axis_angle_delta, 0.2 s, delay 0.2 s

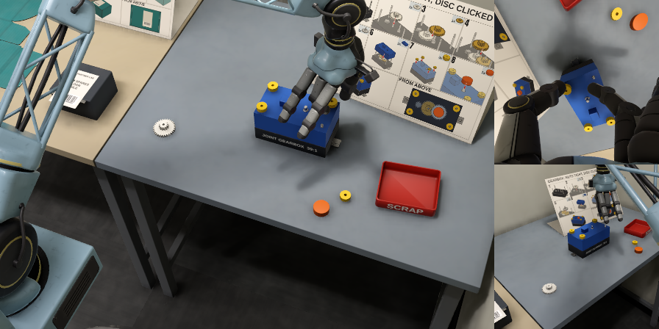R 714 -400 156, 0 0 -100, -89 45 0, 36, tips 0 -30 176, 30 125 157, 0 29 178, -30 124 157. Base. Camera -259 -683 1291, 52 28 -80, 39 -92 -6

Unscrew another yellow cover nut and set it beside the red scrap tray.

position: 3.3 1.8 -3.5; rotation: 0.01 -0.01 -1.00 16.9; gripper: 3.6; thumb: 0.0 -0.1 0.0; index: 0.0 0.0 0.0; middle: 0.0 0.0 0.0; ring: 0.0 0.0 0.0
base: 0.0 0.0 0.0
